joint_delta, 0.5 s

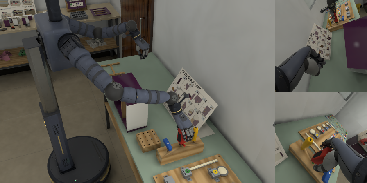R joints 37 67 -47 59 39 -62 81, 493 -713 1040, 2 -1 -100, 19 -98 2, 70, tips 15 4 124, 21 89 125, 4 89 125, -13 90 122, -28 90 108. L joints 60 -1 -53 81 53 -80 -2, 533 -142 1204, -2 1 -100, -42 91 1, 0, tips 15 -47 116, 22 -46 124, 5 -45 123, -10 -42 59, -22 -41 53. Torso joints 926. Base. Camera -183 -1413 2086, 37 69 -63, 88 -47 1

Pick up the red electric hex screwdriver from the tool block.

R532470505459483432536499t500500500i500500500m500501500r500501500l500500500 L500500500501500500500500t498503500i502500500m499500500r499498496l500498496 B500500500
